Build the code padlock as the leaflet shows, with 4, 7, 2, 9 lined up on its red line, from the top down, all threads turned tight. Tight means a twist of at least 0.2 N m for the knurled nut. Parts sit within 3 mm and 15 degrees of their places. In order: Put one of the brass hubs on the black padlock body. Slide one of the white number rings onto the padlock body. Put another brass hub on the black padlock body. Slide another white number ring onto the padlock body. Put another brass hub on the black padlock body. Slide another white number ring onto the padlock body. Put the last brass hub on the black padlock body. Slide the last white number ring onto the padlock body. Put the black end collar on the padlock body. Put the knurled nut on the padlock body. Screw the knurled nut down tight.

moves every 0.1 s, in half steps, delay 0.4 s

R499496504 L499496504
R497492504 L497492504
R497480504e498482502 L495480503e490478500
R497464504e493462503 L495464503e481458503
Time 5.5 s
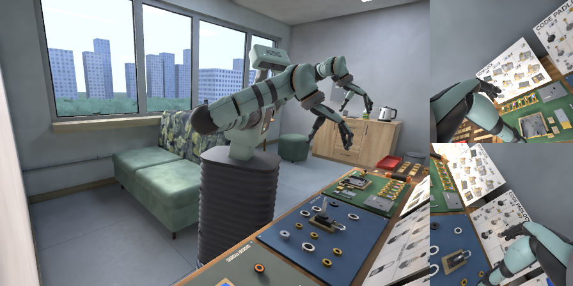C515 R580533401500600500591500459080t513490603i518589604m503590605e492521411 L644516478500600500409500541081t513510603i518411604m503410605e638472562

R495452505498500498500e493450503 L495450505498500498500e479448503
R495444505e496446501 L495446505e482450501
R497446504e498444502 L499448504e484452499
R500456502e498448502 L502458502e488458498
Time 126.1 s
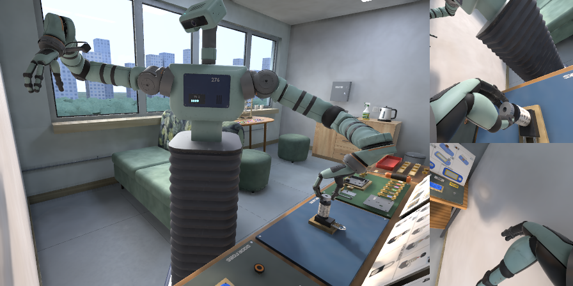C515 R380502408500600500497500400080t513490603i518589604m503590605e355484496 L588577404500600500596500473020t513477604i520445605m505445605e616522466

Le493514503
L502496502e487532506
Le481542505
Le479540503
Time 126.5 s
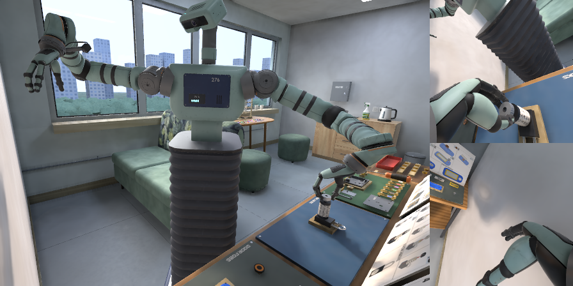C515 R380502408500600500497500400080t513490603i518589604m503590605e355484496 L588577404500600500596500472020t513477604i520445605m505445605e616522465

hold
hold
hold
Lt499490498i499505499m500506499
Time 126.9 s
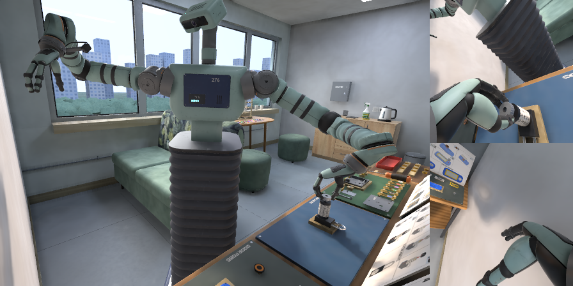C515 R380502408500600500497500400080t513490603i518589604m503590605e355484496 L588577404500600500596501472020t513477604i520445605m505445605e613528466

L502498502500498500500t500497500i500502500m500502500
L502498502500494500500t500501500i500499500m500499500
L502498502500488500500t500501500i500499500
L502498502500468500500t500502499i500498499m500498499e500514526
L500498502500444500500t500502500i500498500m500498500
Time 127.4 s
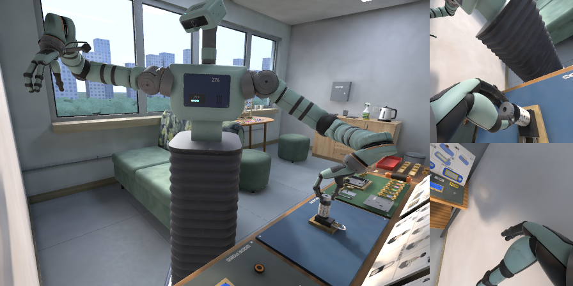C515 R380502408500600500497500400080t513490603i518589604m503590605e355484496 L588577404500600500596500473020t513478604i520445605m505445606e612531466

L500498502500420500500t500504500i500496500m500496500
L502498502498402498500m500497500e496526584
L501496504498394498500i500498500m500497500
L499496504498392500500e484528582
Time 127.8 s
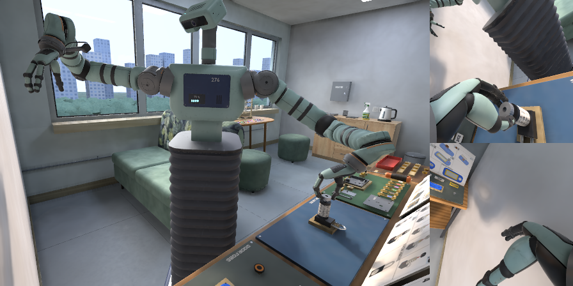C515 R380502408500600500497500400080t513490603i518589604m503590605e355484496 L588577404500600501600500491024t513479604i521443605m505443605e612532469

L498498502498392500500i499499500e474534571
L500498500498392500500
L500496500498392500500e456544535
L498498500498392500500
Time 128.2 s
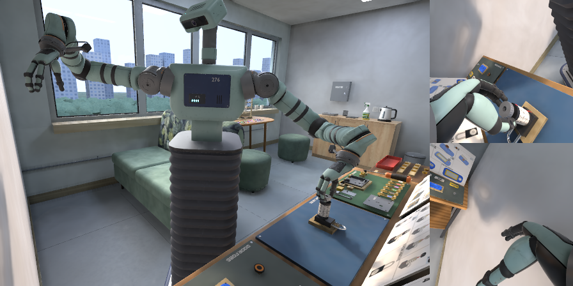C515 R380502409500600500497500400080t513490603i518589604m503590605e355484496 L588577404501600501579499561031t512483604i521439605m505439606e612537486

L498498500498392500500e424570491
L500498500498390498500
L500498500500390498500
L498496498500392498500
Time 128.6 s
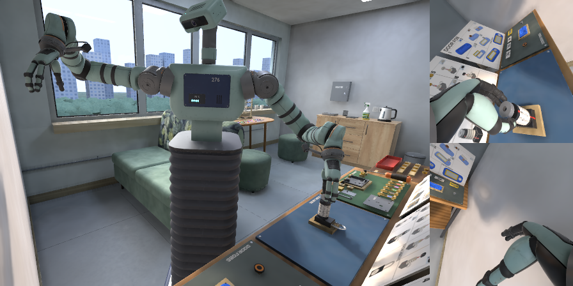C515 R380502409500600500497500400080t513490603i518589604m503590605e355484496 L588577404500600501509499600032t512483604i520439605m505439606e605544497

L498498498503392496500
L498498500503394496500
L496498501502410498500
L496498501502430498500
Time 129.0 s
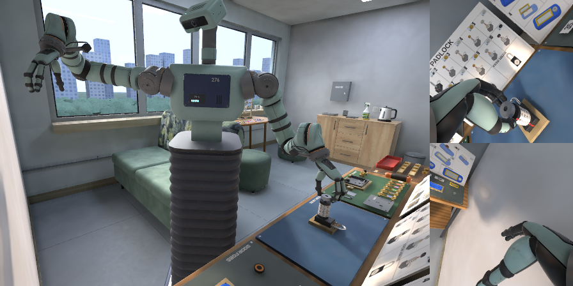C515 R380502409500600500497500400080t513490603i518589604m503590605e355484496 L588577404499600499433499574032t513483604i520439605m505439606e586560492

L498498500503462496500
L500498500503488496500
hold
L502498502
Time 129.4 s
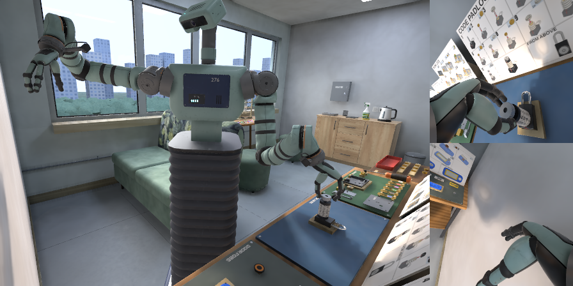C515 R380502408500600500497500400080t513490603i518589604m503590605e355484496 L588577404499600499400499505032t513483604i520439605m505438606e552567471

Lt500497500i500502500m500504499
Lt500495500i500504500m500506499
Lm500505500
Lt500496500i500504500m500504500
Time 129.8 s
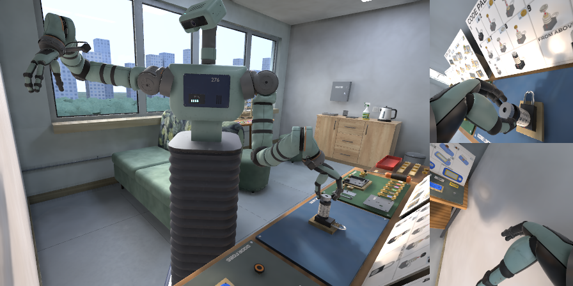C515 R380502408500600500497500400080t513490603i518589604m503590605e355484496 L588577404500600500400500500032t513483604i520439605m505438606e550566469

Lt500499500i500504500m500504500
Lt500501500i500504500m500499500
Lt500498500i501500500m500501500
Lt501491498i500501499m500503498
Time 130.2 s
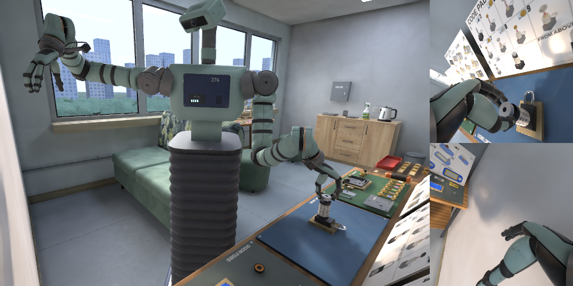C515 R380502408500600500497500400080t513490603i518589604m503590605e355484496 L588577404500600500400500500024t513479604i520442605m505443605e550566469

Lt501486497i499503499m500506498
Lt501492498i499502499m500503499
L502498502500504500500t501492498i499503499m500504499
L504498501500522502500t501492498i500504499e533504522
L504498501500546502500t501491498i500505499m500506498
L504496503500572500500t500490498
L504498503500590502500t500489497i499505499e621486579
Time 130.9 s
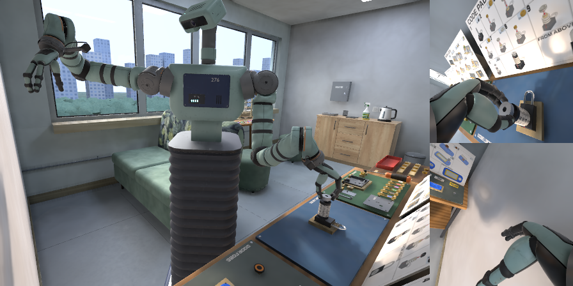C515 R380502408500600500497500400080t513490603i518589604m503590605e355484496 L588577404500600500400500501021t513478604i520443605m505444605e550566470

L502498502500598502500t500487497i499506499m500506498
L502498502500600502500
L502498500499600504500
L502498500499600504500
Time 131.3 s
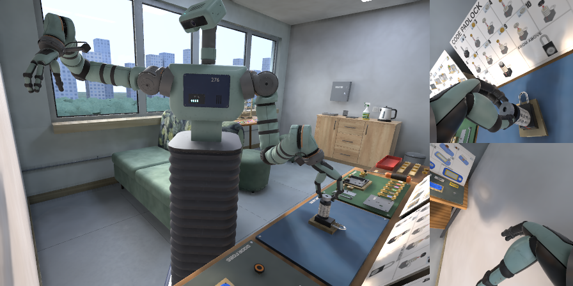C515 R380502408500600500497500400080t513490603i518589604m503590605e355484496 L588577404501600501409500541021t514478604i520444605m505445605e562567478

L502498502500600502500
L500496502500600502500e576428519
L500496500499600504500
L502498500499598504500e548446480
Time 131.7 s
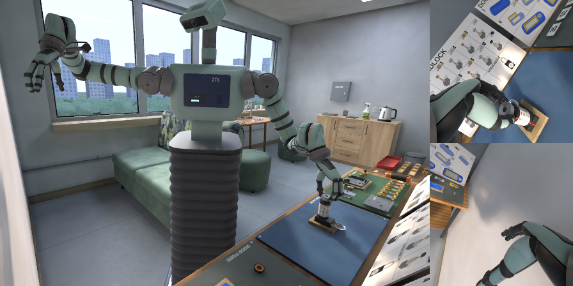C515 R380502409500600500497500400080t513490603i518589604m503590605e355484496 L588577404501600501461499592020t514477604i520444605m505445605e590557493

L502498500499598504500
L502498500500598502500e523472447
L502498500500600502500
L502496500500600502500
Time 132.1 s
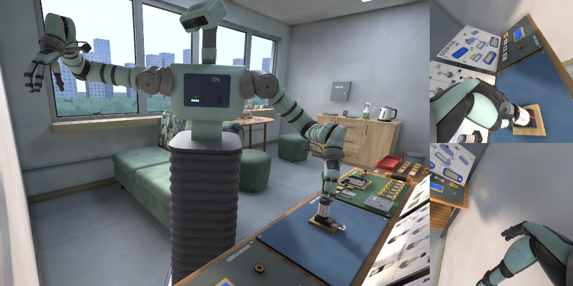C515 R380502409500600500497500400080t513490603i518589604m503590605e355484496 L588577404501600501535499594020t514477605i520444605m505445605e608541497

L502496500500598502500t499488496e501482419
L502498500500594500500
L500496500500580500500
L500496500500560500500
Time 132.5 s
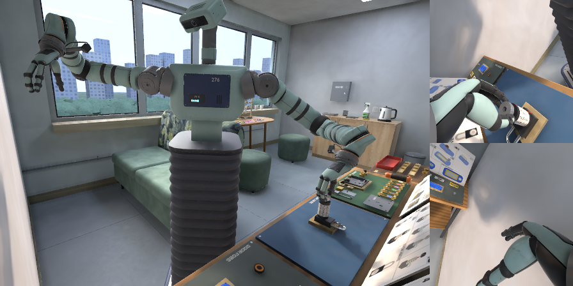C515 R380502408500600500497500400080t513490603i518589604m503590605e355484496 L588577404500600500593500536020t514477604i520444605m505445605e614533482

L500496502500532500500t499490497i499505498m500505498
Lt498492498i499504499m500504499
hold
L502496502500500500500
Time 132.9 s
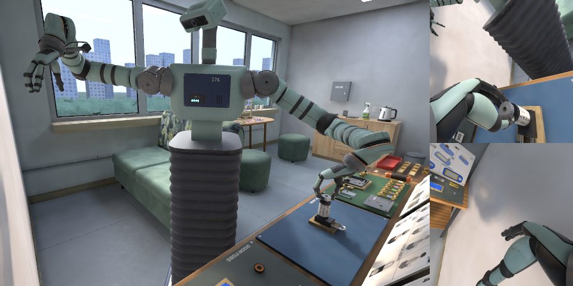C515 R380502408500600500497500400080t513490603i518589604m503590605e355484496 L588577404500600500597500477020t513477604i520444605m505445605e613529468

hold
Lt500494499i500503500m500504499
Lt500498500i500501500m500501500
L500498502500498498500t500501500i500499500m500499500
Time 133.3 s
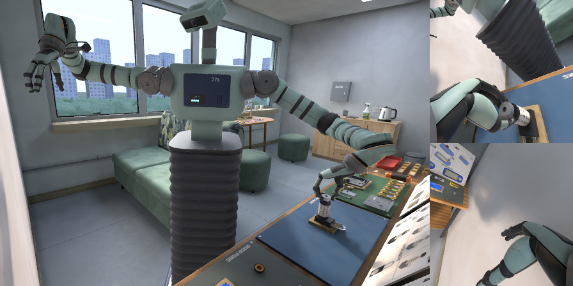C515 R380502408500600500497500400080t513490603i518589604m503590605e355484496 L588577404500600500596500472021t512477604i520444605m505444606e613529467

L500498502500494498500t500501500m500499500
L502498502500488500500t500502500i500498500m500498500
L502496502500468500500t500502500i500497500m500497500
L500496502500444500500t500504500i500496500m500496500
L500498502500420500500t500503500i500498500m500496500e502522569
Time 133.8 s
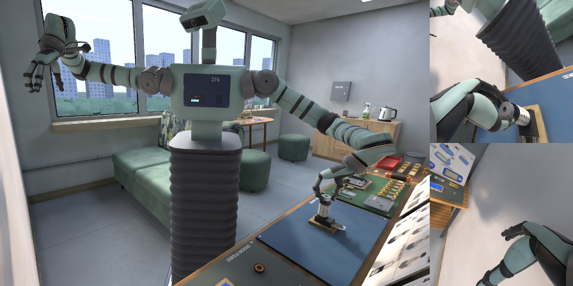C515 R380502408500600500497500400080t513490603i518589604m503590605e355484496 L588577404500600500596500474023t513479604i520443605m505443606e613529467

L501498504500402500500i500499500
L501498504498394500500
L500498502498392500500m500500499e490520583
L500496502498390500500e482526570
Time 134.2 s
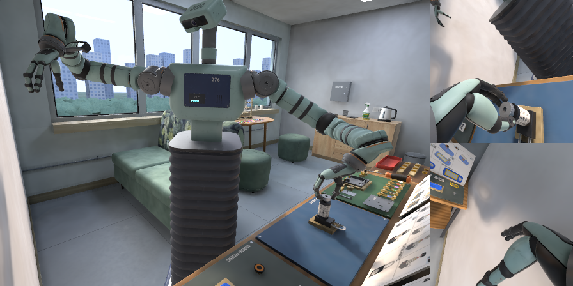C515 R380502408500600500497500400080t513490603i518589604m503590605e355484496 L588577404501600501600499506029t512481604i520439605m505440606e614530472

L500496502498392500500e474532557
L498498500498392500500
L498498500498392500500e447562513
L500498500498392498500
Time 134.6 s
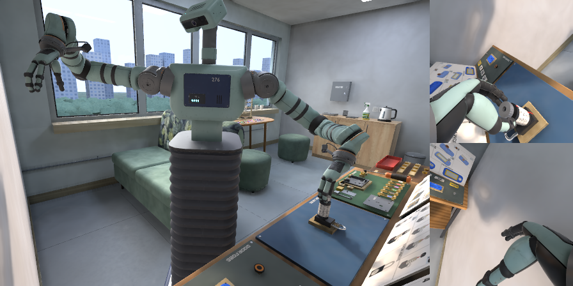C515 R380502409500600500497500400080t513490603i518589604m503590605e355484496 L588577404500600501565499576031t512482604i520439605m505438605e613534490

L500498500500390498500e414582469
L500496498500390498500
L500496498501390496500
L500498498501390496500
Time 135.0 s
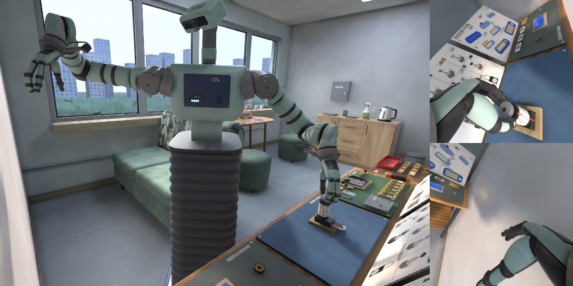C515 R380502409500600500497500400080t513490603i518589604m503590605e355484496 L588577404499600501489499599031t512483604i520439605m505438605e606544498

L498498500502394498500
L496498501503410496500
L496498501503432496500
L498498502503462496500
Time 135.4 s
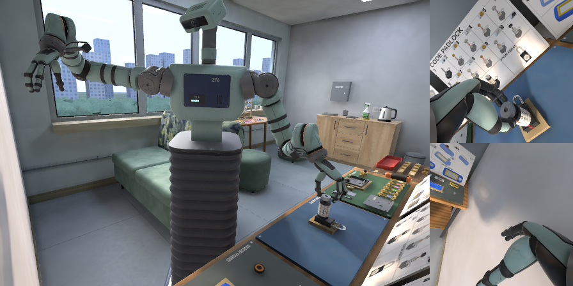C515 R380502409500600500497500400080t513490603i518589604m503590605e355484496 L589577404499600499413499550031t512483604i520439605m505438605e575564484

hold
hold
hold
Lt500497500i500503500m500502500
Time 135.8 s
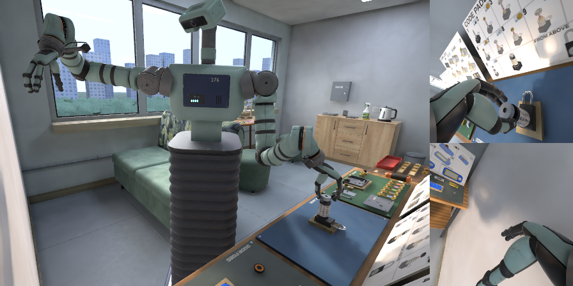C515 R380502408500600500497500400080t513490603i518589604m503590605e355484496 L588577404499600499400499502032t512483604i520439605m505438605e556567472

Lt500495500i500506500m500504500
Lt500495500m500504500
Lt500495500i500506500m500504500
Lt500498500i500501500m500504500
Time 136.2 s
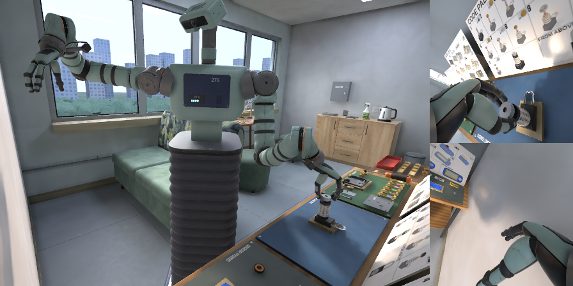C515 R380502409500600500497500400080t513490603i518589604m503590605e355484496 L588577404500600500400500500032t512483604i520439605m505438605e553566470

Lt500501500m500504500
Lt500496499i499504499m500501500
Lt501491498i499506499m500502499
L502498502500504502500t501489497i499507498m500503498
L504498503500522502500
L504498501500546500500t500489497i499507498e564502543
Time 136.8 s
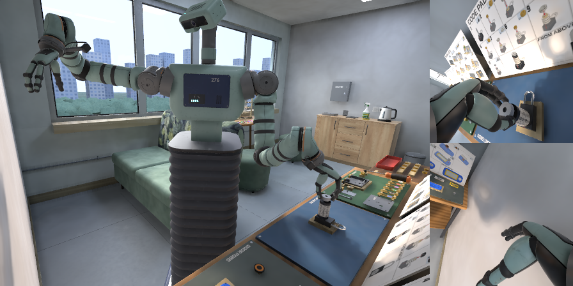C515 R380502408500600500497500400080t513490603i518589604m503590605e355484496 L588577404501600500400501500023t513480605i520444606m505444605e553566470

L504498503500572500500m500504499
L504498503500590502500t501488497e633476577
L504498503500598502500t501487497i499508498m500505499
L502498502500600502500t501486496
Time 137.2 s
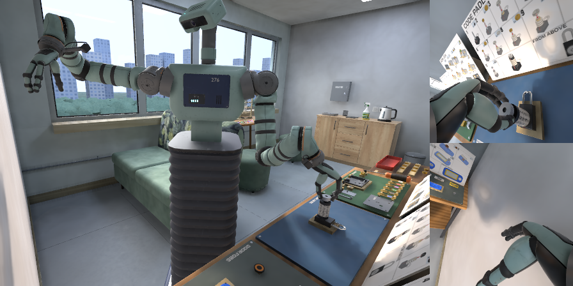C515 R380502408500600500497500400080t513490603i518589604m503590605e355484496 L588577404500600500401500512021t513478604i520445605m505444605e556567472

L502498502499600504500
L502498502499600504500
L502498502500600502500m500505498
L502498502500598502500e570422516
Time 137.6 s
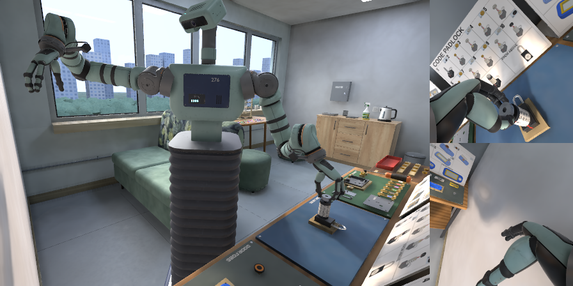C515 R380502409500600500497500400080t513490603i518589604m503590605e355484496 L588577404501600500430500571020t513478604i520445605m505444605e582562487

L502498502499598504500
L502498500499600504500e544442479
L504498501500598502500
L502498500500598502500e517476448
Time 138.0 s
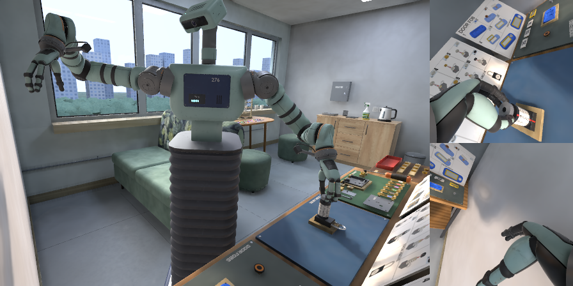C515 R380502409500600500497500400080t513490603i518589604m503590605e355484496 L588577404501600501498499600020t513477604i521445606m506444605e605544497

L502496500500598502500
L502496500500600502500
L502498500500600500500e496492416
L500496500500596500500
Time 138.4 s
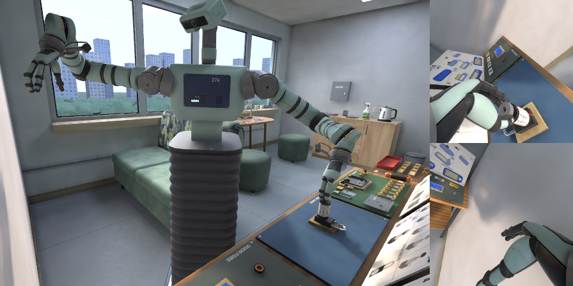C515 R380502409500600500497500400080t513490603i518589604m503590605e355484496 L588577404501600501566499575020t512477604i521445606m506444605e615532493

L500496500500580500500
L502496500500560500500
L502496500500534500500
hold
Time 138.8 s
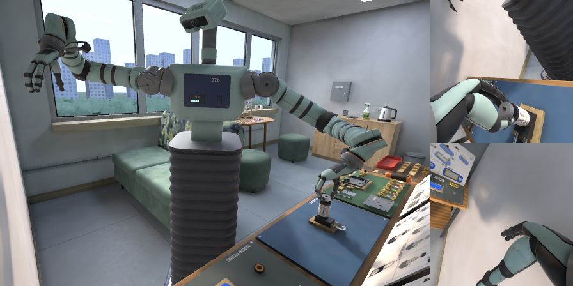C515 R380502408500600500497500400080t513490603i518589604m503590605e355484496 L588577404500600500600500510020t512477604i521445606m506444605e616529478

hold
hold
hold
hold
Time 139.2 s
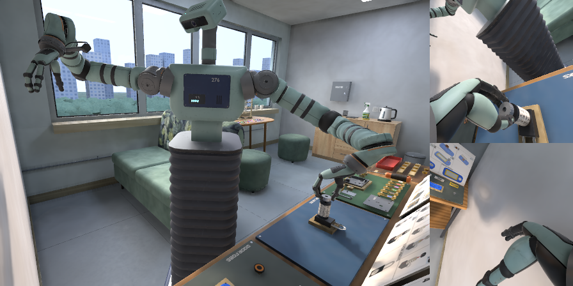C515 R380502408500600500497500400080t513490603i518589604m503590605e355484496 L588577404499600500596501473020t513477604i521445606m506444605e614527467

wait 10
Lt502487497m499506498
hold
hold
hold
hold
Lt501492498i499505499m500503499
L500498502500498500500t500499500i500501500m500501500
L500498502500494500500t500501500i500499500m500499500
L500496502500488500500t500502500i500499500m500498500
L502498502500468500500t500502500i500498500m500498500
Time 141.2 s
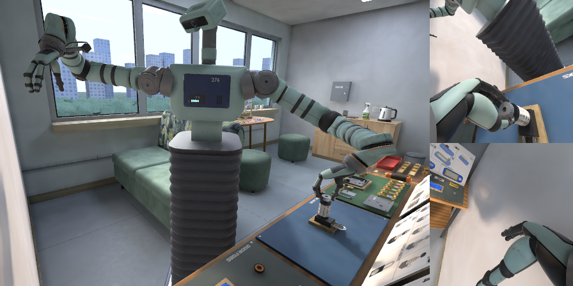C515 R380502408500600500497500400080t513490603i518589604m503590605e355484496 L588577404500600500596500473020t513477604i521445606m505444605e614527466

L502498502500444500500t500502500i500497500m500497500
L499498504500420500500t500504500i499494499m500496500e507512568
L499496504500402500500t500503500m500497500
L502496502500394500500i499497500e502512585
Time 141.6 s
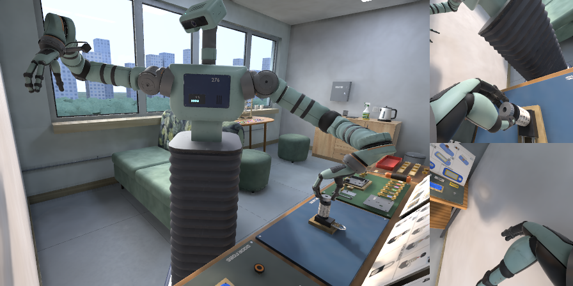C515 R380502408500600500497500400080t513490603i518589604m503590605e355484496 L588577404500600500598500481024t513479605i521443606m505443605e614527467

L502498502500392500500
L500498502498392500500i500501500m501500500e492512570
L498498502498392500500e480528556
L498498502498392500500
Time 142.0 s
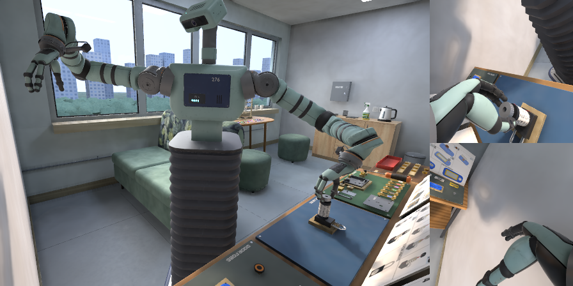C515 R380502408500600500497500400080t513490603i518589604m503590605e355484496 L588577404500600501590499544031t513482605i520438605m505439605e616529481

L498498500498392498500e453566514
L500496498498390498500
L500496498498390498500e420588470
L500498500500390498500
